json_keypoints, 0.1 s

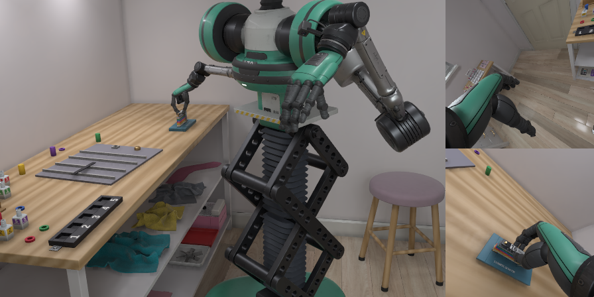R -118 -752 78, 2 -4 -100, 63 -78 4, 9, tips 14 35 124, 23 59 125, 6 59 126, -10 43 56, -22 42 51. L 321 404 333, 0 0 -100, -100 0 0, 96, tips 15 12 123, 21 -106 124, 4 -106 125, -13 -107 122, -28 -104 102. Base. Camera 1012 1027 576, -58 -75 -31, -79 62 -4
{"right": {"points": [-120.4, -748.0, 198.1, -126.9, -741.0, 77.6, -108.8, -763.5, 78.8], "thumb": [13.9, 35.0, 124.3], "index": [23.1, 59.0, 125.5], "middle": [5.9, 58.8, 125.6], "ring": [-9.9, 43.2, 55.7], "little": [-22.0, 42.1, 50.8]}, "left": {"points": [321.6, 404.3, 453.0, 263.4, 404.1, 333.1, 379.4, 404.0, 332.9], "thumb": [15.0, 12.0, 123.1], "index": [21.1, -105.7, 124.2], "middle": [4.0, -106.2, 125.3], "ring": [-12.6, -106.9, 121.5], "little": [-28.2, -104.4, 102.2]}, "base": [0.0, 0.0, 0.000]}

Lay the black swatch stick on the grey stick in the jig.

{"right": {"points": [-120.5, -748.0, 195.7, -124.2, -744.5, 75.4, -111.7, -760.0, 76.2], "thumb": [14.9, 52.0, 118.3], "index": [21.9, 50.7, 122.7], "middle": [5.5, 50.0, 121.8], "ring": [-10.0, 43.4, 55.4], "little": [-21.6, 42.1, 50.9]}, "left": {"points": [321.9, 404.4, 452.9, 263.6, 404.2, 333.0, 379.6, 404.1, 332.8]}, "base": [0.2, 0.0, 0.000]}
